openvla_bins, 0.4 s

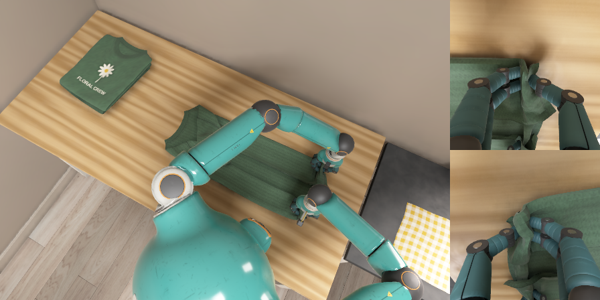R 287 229 1139, 0 39 92, -87 -46 20, 5, tips 0 -11 142, 12 11 145, -12 11 144. L 380 71 1206, 0 38 92, 87 46 -19, 5, tips 0 12 143, 12 -11 145, -12 -11 145. Base. Camera 1958, 0 -39 -92

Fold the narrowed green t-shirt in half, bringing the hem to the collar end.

127 127 128 128 128 128 0 128 128 128 128 127 128 128 127 127 126 127 128 128 128 128 0 128 128 128 128 128 128 128 128 128 128 128 128
